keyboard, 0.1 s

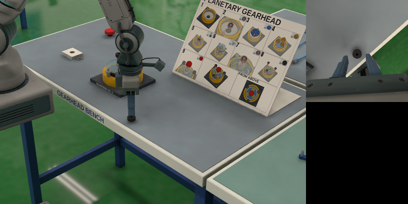R -60 793 1331, 1 100 0, 4 0 -100, 42. Base. Camera 843, 0 50 86, 100 -1 0

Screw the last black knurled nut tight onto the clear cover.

-
